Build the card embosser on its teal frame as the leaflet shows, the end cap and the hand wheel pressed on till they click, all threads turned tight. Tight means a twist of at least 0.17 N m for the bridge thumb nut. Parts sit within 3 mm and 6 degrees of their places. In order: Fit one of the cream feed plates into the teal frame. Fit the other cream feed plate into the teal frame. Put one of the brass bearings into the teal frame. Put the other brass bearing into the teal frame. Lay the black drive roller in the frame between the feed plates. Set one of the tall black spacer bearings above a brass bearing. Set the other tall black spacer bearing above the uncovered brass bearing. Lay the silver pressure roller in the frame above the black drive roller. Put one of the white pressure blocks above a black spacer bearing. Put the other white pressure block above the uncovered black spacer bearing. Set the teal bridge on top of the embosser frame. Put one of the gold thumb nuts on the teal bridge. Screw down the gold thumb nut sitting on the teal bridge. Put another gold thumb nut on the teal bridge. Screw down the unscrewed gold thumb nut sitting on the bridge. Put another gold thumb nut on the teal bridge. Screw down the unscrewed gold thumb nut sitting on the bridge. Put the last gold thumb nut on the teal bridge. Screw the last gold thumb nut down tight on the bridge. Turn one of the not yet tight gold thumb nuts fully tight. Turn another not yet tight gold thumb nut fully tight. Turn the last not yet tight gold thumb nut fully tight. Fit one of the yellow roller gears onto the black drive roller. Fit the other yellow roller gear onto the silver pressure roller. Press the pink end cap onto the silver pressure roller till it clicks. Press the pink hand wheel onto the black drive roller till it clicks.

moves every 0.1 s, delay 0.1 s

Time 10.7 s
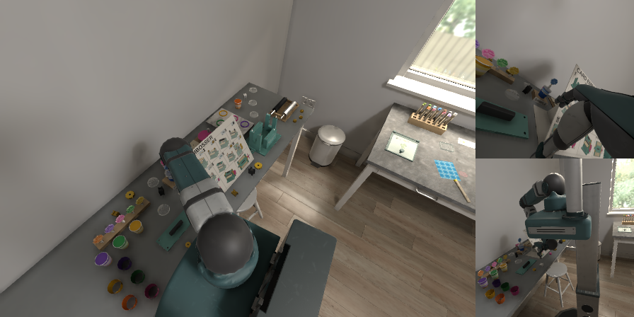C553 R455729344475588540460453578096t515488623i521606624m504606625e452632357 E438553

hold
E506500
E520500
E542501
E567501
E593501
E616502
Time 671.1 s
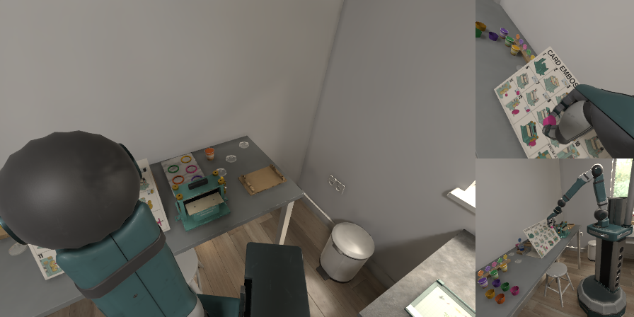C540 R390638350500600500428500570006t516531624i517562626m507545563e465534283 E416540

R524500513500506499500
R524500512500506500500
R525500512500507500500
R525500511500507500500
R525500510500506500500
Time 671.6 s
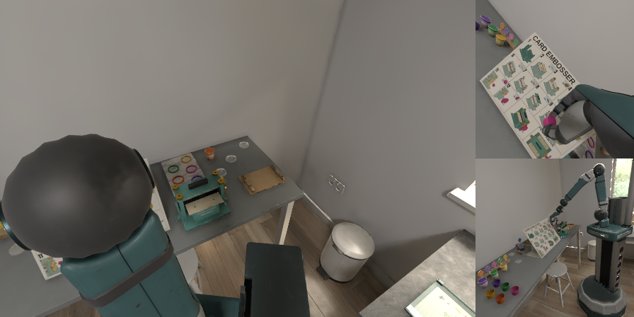C540 R402638356500600499437500578006t516531624i517562626m507545563e469533281 E416540

R525500510500506500500t504516495
R526499510500506500500
R526500509500507500500
R526501508500507500500
R526500508500507499500
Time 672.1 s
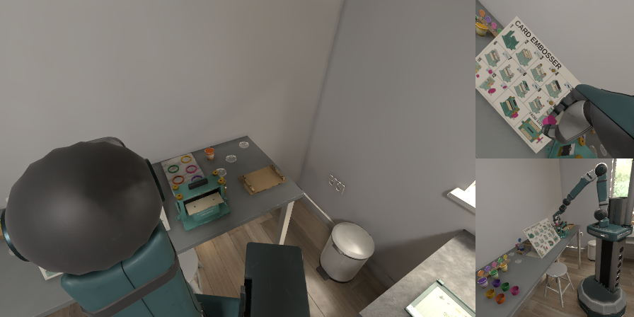C540 R415638360499600500447500585007t518531624i517562626m507545563e472533278 E416540

R526500509500507499500
R526500510500507499500
R525500511500507500500
R525500512500507500500
R524500513500507500500
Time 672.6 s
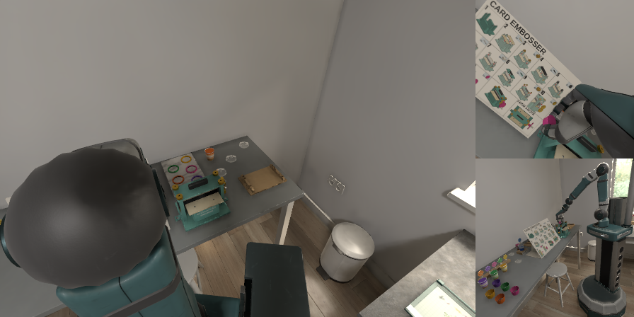C540 R428638365500600499458500591007t518531624i517562626m507545563e473533276 E416540

R524500513500507500500
R524500514500507500500
R523499515500507500500t501516495
R522500516500507500500
R523500516500506499500
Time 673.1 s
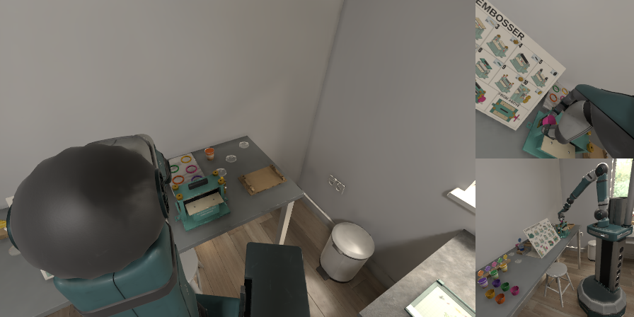C540 R440638373499600499472501596007t517531624i517562626m507545563e473533279 E416540

R523500516501506499500
R522500515501507500500
R522500514500507500500
R523500514500506500500
R524500514500506499500
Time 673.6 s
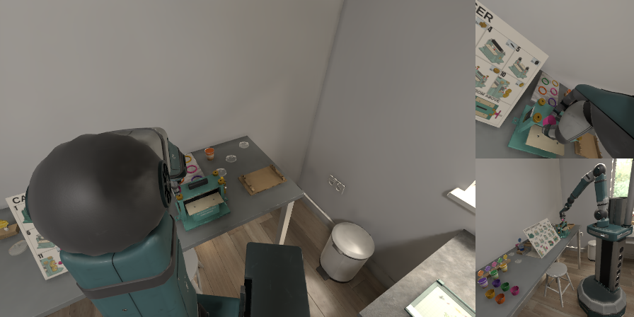C540 R450638380500600499482500598006t517531624i517562626m507545563e472533282 E416540

R524500513500506500500
R524500513500506500500
R525500512501506500500
R525500511501506500500
R525499510500506500500
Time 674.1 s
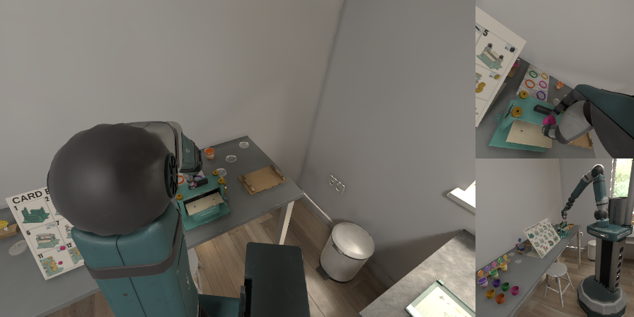C540 R462638387500600500494500600006t517531624i517562626m507545563e473534286 E416540

R525499510500506500500
R525500510500506500500
R526500509500506500500
R526500508500506500500
R526500507500506499500
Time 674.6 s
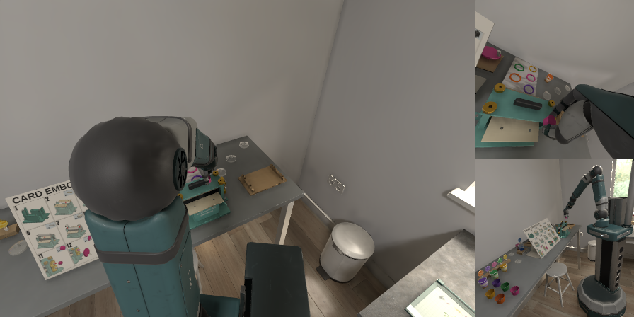C540 R475638392499600500505501600006t517531624i517562626m507545563e474534290 E416540

R526501506500506499500
R526503506500506500500
R526504506500506500500
R525508505500505499500
R523511504500505499500
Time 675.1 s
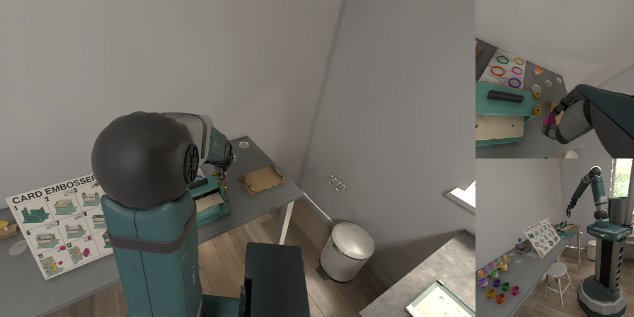C540 R488639395499600499516501599006t517531624i517562626m507545563e476535295 E416540

R521515503501504500500
R517518502500504500500
R513522501500503500500
R509524501
R506524500
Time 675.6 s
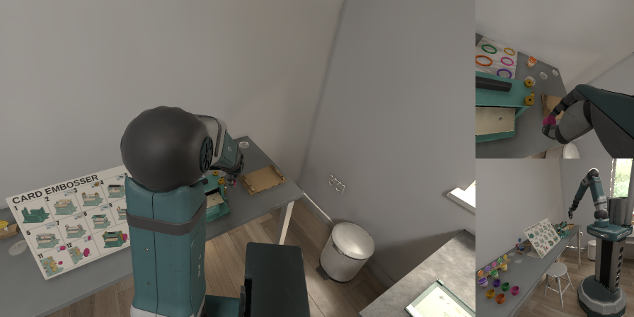C540 R496649396499600499522501598006t517531624i517562626m507545563e480537302 E416540

R503521499
R501513499
hold
hold
hold
hold
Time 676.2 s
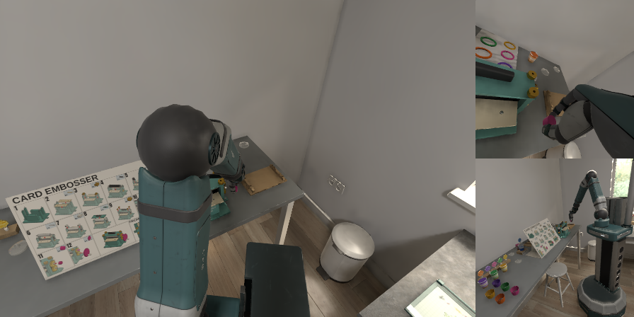C540 R497656396500600500522500597006t517531624i517562626m507545563e481540308 E416540

hold
Rt501515496i502484494
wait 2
R492494507500498500500
R483487515500496500500
R473481521500493500500
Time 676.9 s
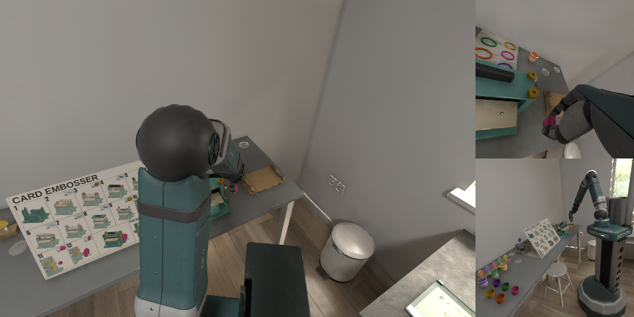C540 R496655397500600500521500598007t516531625i517561625m507545563e481540308 E416540

R468480524500492500500
R474492519500494500500
R484507511500497500500
R492510505t502517495i501485495
hold
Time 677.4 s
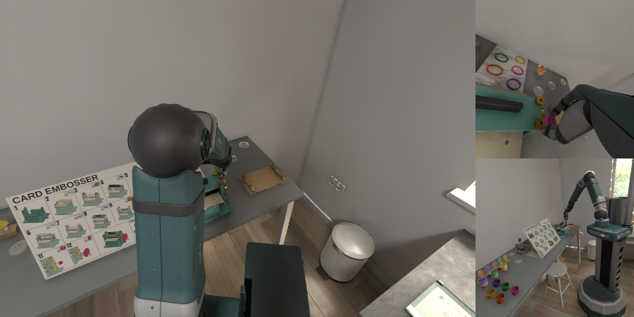C540 R484651407500600499511501599007t516531625i517561625m507545563e478541311 E416540

R498500499501500500500
hold
hold
hold
hold
R500504500
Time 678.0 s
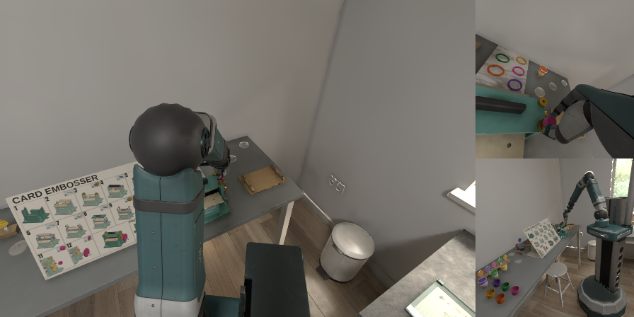C540 R483651407500600500511500599007t516531625i515561626m507545563e478541311 E416540

R499507501
hold
hold
hold
hold
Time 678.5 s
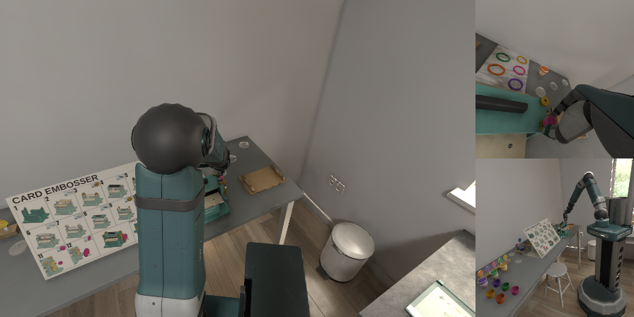C540 R483653407500600500511500599007t516531625i515561626m507545563e478542313 E416540

hold
Rt501508498i501492498
Rt500499500i500499500
Rt500498500i500502500
Rt500496500i500504500
Rt500494500i500507500m500500502
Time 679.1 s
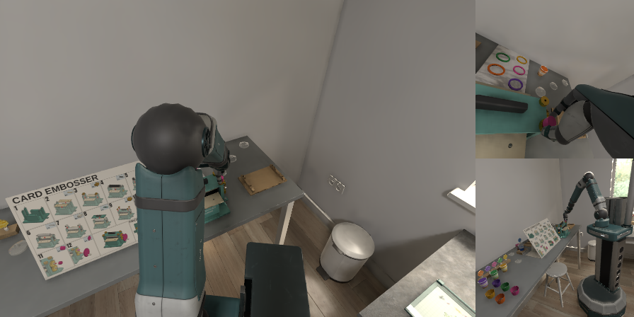C540 R483653407500600500511500599010t516529625i515563626m507545563e478542313 E416540

Rt500495500m500497504
Rt500498500i500503500m500498508
Rm500499507
Rm499501506
hold
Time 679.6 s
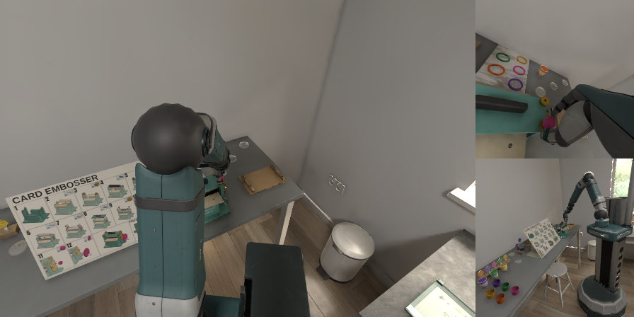C540 R483653407500600500511500599016t516524625i515569626m507542571e478542313 E416540

hold
Rm500501502
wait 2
R501500499500503502500
R501500499501508505500
R501500499502512509500
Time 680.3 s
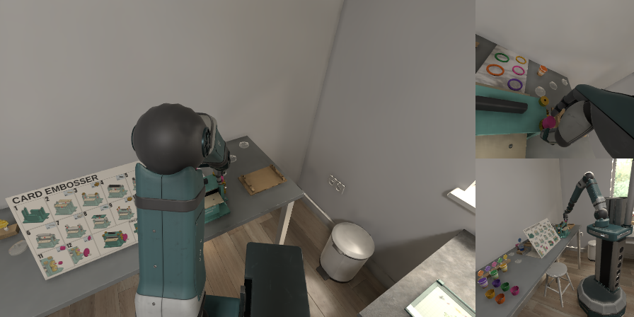C540 R483653407498600500514500599017t516524625i515570626m506544574e478542312 E416540

R502500499503515511500
R502501499504517512500
R502501498505517512500
R503501498506516512500
R503501498506516512500
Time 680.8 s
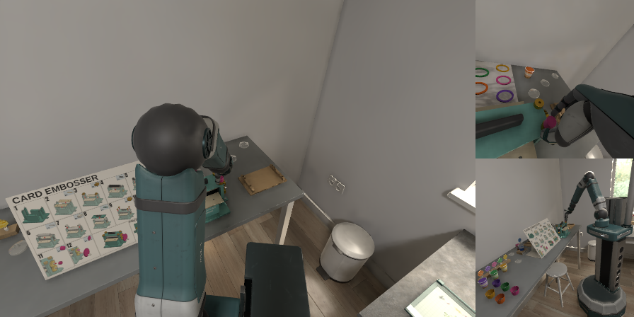C540 R483653407477597513544499590017t516524625i515570626m506544574e478541311 E416540

R502501498507515512500
R501501498508515512500
R501502497510514512500
R502502497511513512500
R501502497511513512500
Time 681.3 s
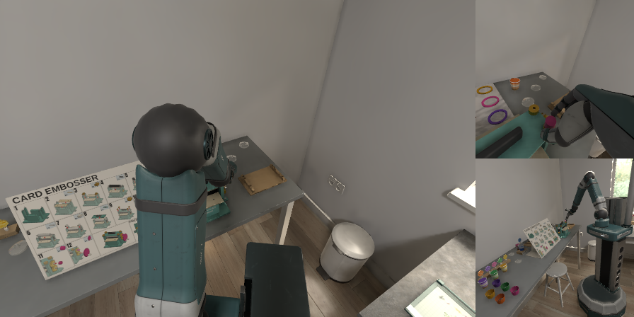C540 R484653407464587533565498576017t516524625i515570626m506544574e479541311 E416540

R501502497512512512500
R501503497513511512500
R501503497514510512500
R500503498515509512500
R500503498516508512500
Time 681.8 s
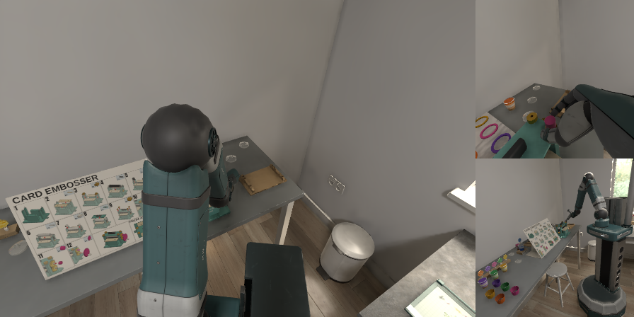C540 R484654406456567560579498561017t516524625i515570626m506544574e480543315 E416540

R500504498517507511500
R501504498517506511500
R500504498517505511500
R500504498518504511500
R500504499518503511500
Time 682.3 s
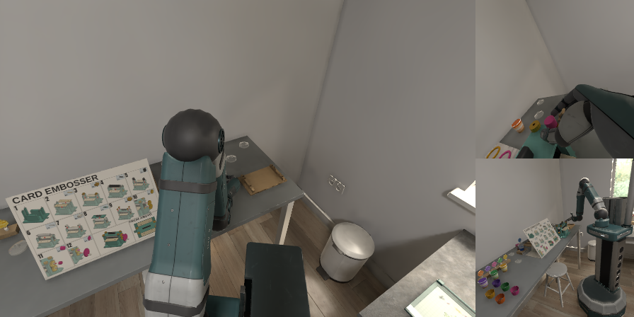C540 R484654406453536581586499551017t516524625i515570626m506544574e481551328 E416540

R500503500516502510500
R500502500512501507500
R500502499508500504500
R500501499504500502500
R500500500501500501500
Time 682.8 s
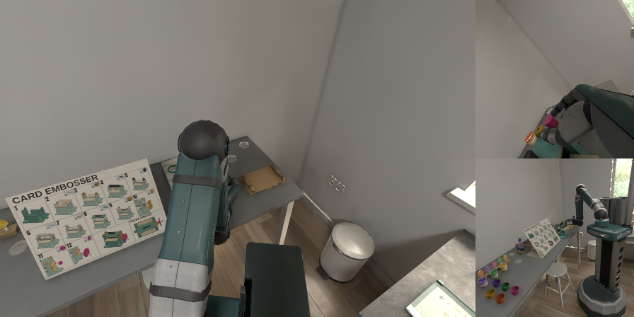C540 R484655406452510587587499549017t516524625i515570626m506544574e483564341 E416540

hold
hold
Rt499506500i500493500
hold
Rt499506500i500493500
Rt500505500i501492500
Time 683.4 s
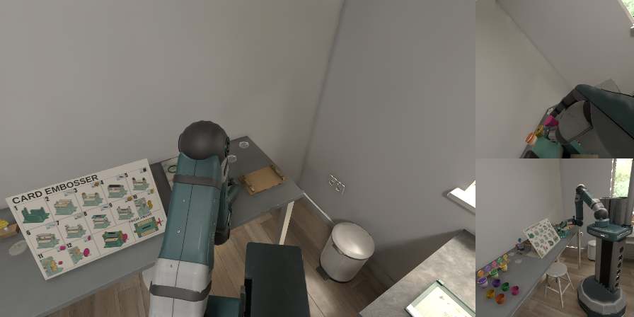C540 R484654406452510587587499549010t515529625i515564626m506544574e483564340 E416540

Rt500502499i500496499
Rt501507498i501491497m500500499
Rt502514496i502487495m500500497
Rt502519494i503484494
Rm500500497
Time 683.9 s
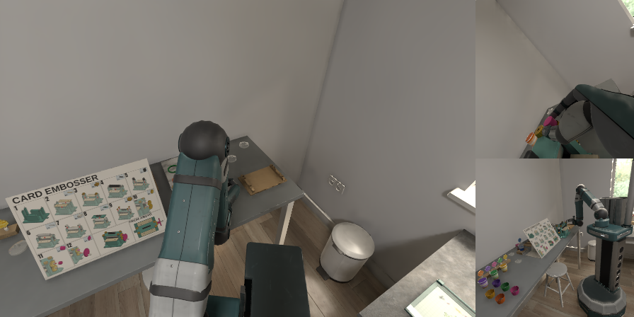C540 R484654406452510587587499549007t515530625i516560626m506544572e483564340 E416540

Rt502519494i503483494m500500497
Rm500500497
Rm500500497
hold
R503497498498501502500m500500497
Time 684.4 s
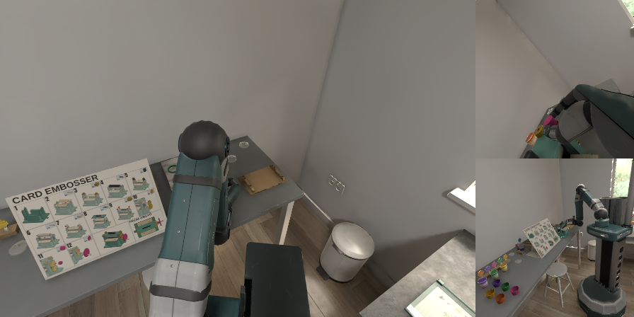C540 R484655406452510587587499549006t515531624i517561626m506544568e483564340 E416540

R507491495494502505500
R511489497489503509500m500500497
R513492503483505514500
R514496508478506517500i502482493m500500497
R515498510477508518500t503519494i502481493m500501498
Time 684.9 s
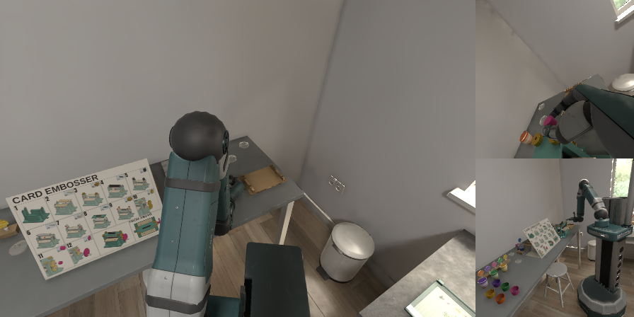C540 R488651406454519587588523542006t515531624i517561626m506544564e483554330 E416540

R515498510477509518500
R515498510477510517500
R514500510476511517500
R513502509476511516500
R510505509476511515500
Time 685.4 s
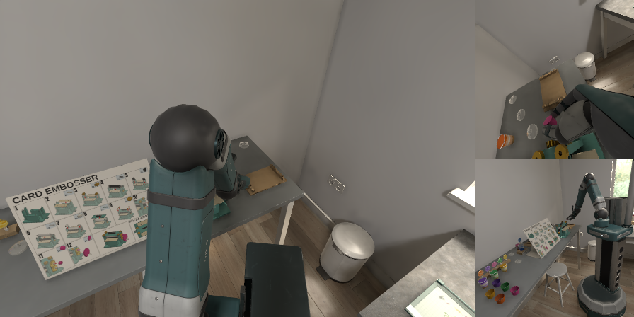C540 R496652412460540582578562509007t516531624i516561626m506545563e482543315 E416540

R507508509475512514500
R503511510474512513500
R500514510474511511500
R498516510474511510500
R497516511473512509500
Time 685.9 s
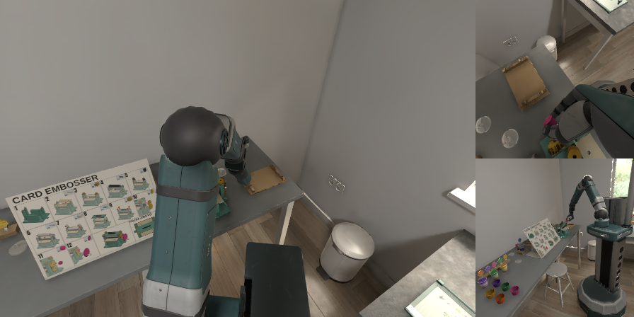C540 R498659417464567564557571458007t516531624i515561626m506545563e484549324 E416540

R496516511474512507500
R495515510475512505500
R491512505480509503500
R486506498488505501500
R487502494495502500500t502517495i503484494
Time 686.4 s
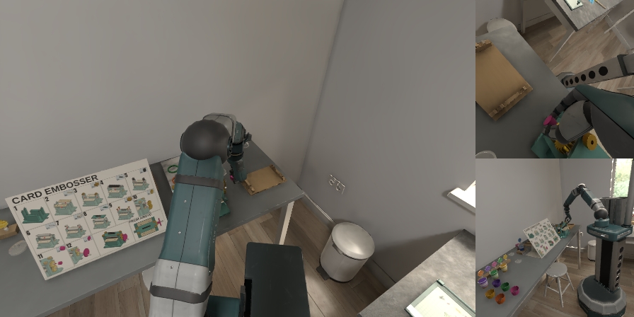C540 R494666419467584542541553426007t516531624i516561626m506545563e484563339 E416540

R493500495t501511497i502489497
Rt500509497i501491497
hold
Rt501509498
hold
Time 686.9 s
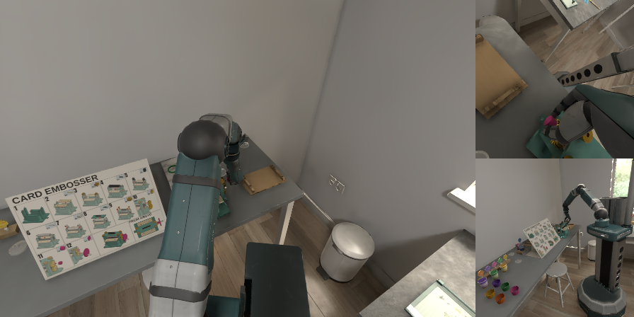C540 R492666418467585540540551424007t515531624i515561626m506545563e483563340 E416540

hold
hold
R499500500
R497500498
R495500497
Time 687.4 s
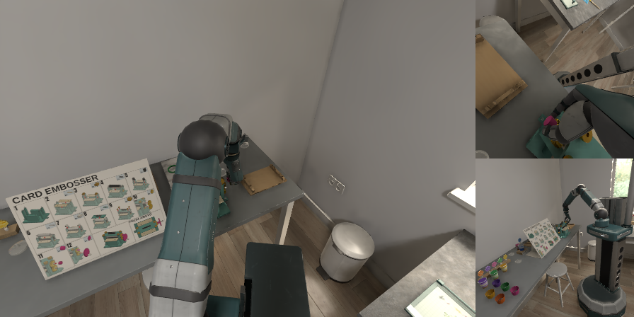C540 R491666418467585540540551424007t515530625i515561626m506545563e483563340 E416540

R495499497
R495499497
R495500497
R495500497
R495500498499500500500
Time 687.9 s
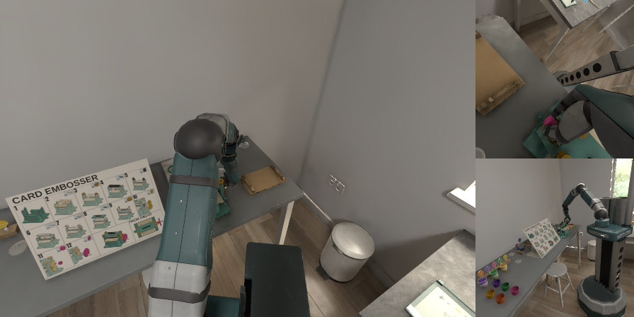C540 R489666416467585540540551424007t516530625i515561626m506545563e481562339 E416540

hold
hold
hold
hold
R498500498t500515495i502486495m500500501
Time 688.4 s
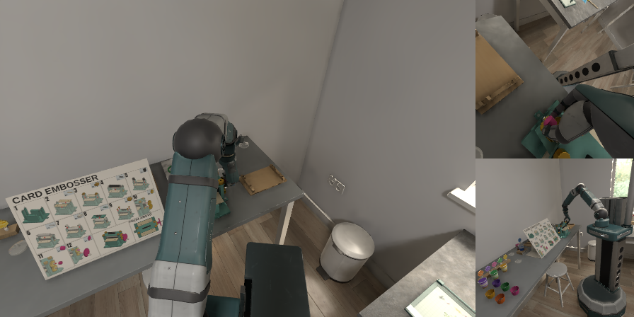C540 R488666416467586540540551424007t516530625i515561626m506545563e481562339 E416540

R495500497t501522492i503480492
R494500497
R493500496t501525490i504475489
Rt501529488i506471487m500500499
Rt501533485i505467483
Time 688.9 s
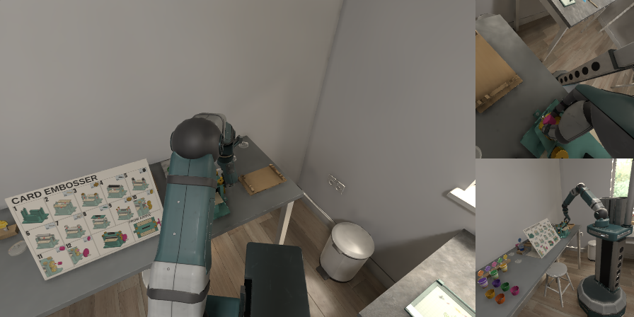C540 R486666415468586540540551424006t518532624i519561626m506545563e480561338 E416540

Rt501536483i504464480
Rt502540479i507461477
Rt503541478i508459475
Rt502541478
hold
R497500498
R498500498
R501500499
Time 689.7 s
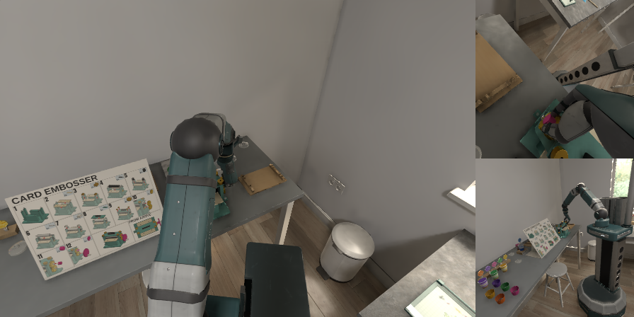C540 R486666415468586540540551424005t518533624i516561625m506545563e480561338 E416540

R503500501
hold
R502500500
Rt503535483i507463480
Rt502529488i506469486m500501498
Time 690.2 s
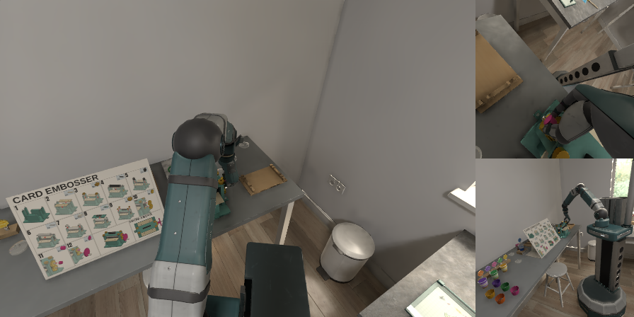C540 R488666416467586540541551424005t515533624i515561625m506545562e481562339 E416540

Rt501524491i505474489
R501500500t502528489i506470486m500500499
Rt502523491i505475489m500499501
Rt501509498i502491498m500500501
Rt500499500i500501500
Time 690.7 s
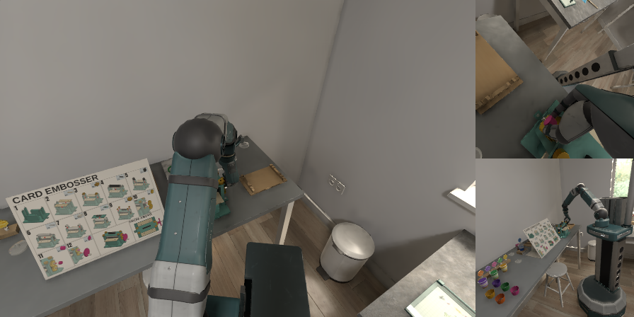C540 R488666416467586540540550424007t515531624i515561626m506546562e481562339 E416540

Rt500497500i500503500
R500500500t500496499i499505499
R499500500t501495499i500507499m500498503
Rt501496500i500505500m500498508
Rt500498500i500502500m500499509
Rm500499507
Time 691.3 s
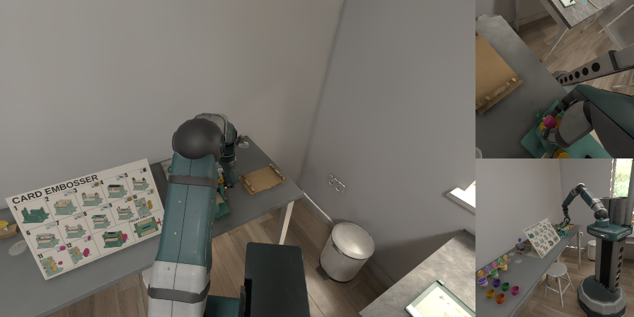C540 R488666416467586540540551424015t515525624i515568625m507544565e481562339 E416540

Rt500501500i500499500
Rm500500502
Rm500500502
hold
R501500501
R509500505m500501501
R517500508501500500500
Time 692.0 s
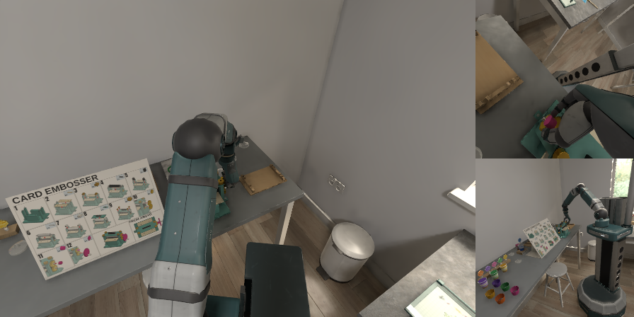C540 R488666416467586540541551424015t515526624i515568625m507543573e481562339 E416540

R519500509
R516499508501500500500
R509500505
hold
hold
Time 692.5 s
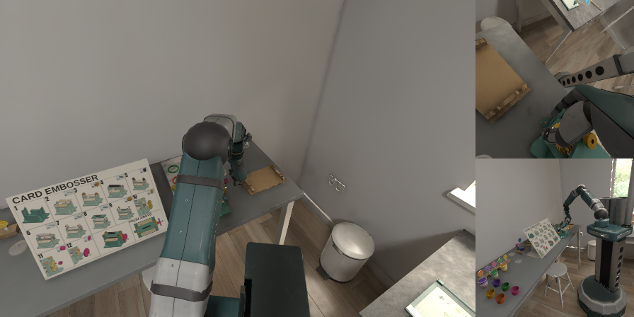C540 R496666420467585541540552424015t515526624i515568625m507544574e485565341 E416540

hold
hold
hold
Rt500496501i500505501m499500504
Rt500485502i500518502m498505522
Rt500472501i501528500m497528543
